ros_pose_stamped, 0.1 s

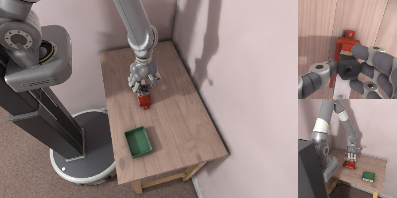R 446 -100 139, 0 0 -100, -99 -15 0, 34, tips 0 -27 175, 30 15 175, 0 30 178, -30 15 175. Camera 341 -594 798, 14 54 -83, 97 -25 0
pose: {position: {x: 0.4465, y: -0.0996, z: 0.1393}, orientation: {x: 0.757, y: -0.653, z: 0.000, w: 0.001}}
gripper: {position: 0.0336}
thumb: {thumb_x: 0.0000, thumb_y: -0.0272, thumb_z: 0.1748}
index: {index_x: 0.0303, index_y: 0.0146, index_z: 0.1747}
middle: {middle_x: 0.0000, middle_y: 0.0298, middle_z: 0.1780}
ring: {ring_x: -0.0303, ring_y: 0.0151, ring_z: 0.1747}

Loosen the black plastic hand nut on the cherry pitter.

pose: {position: {x: 0.4444, y: -0.0999, z: 0.1422}, orientation: {x: 0.893, y: -0.451, z: 0.000, w: 0.001}}
gripper: {position: 0.0189}
thumb: {thumb_x: 0.0000, thumb_y: -0.0172, thumb_z: 0.1718}
index: {index_x: 0.0303, index_y: 0.0176, index_z: 0.1757}
middle: {middle_x: 0.0000, middle_y: 0.0208, middle_z: 0.1760}
ring: {ring_x: -0.0303, ring_y: 0.0181, ring_z: 0.1757}
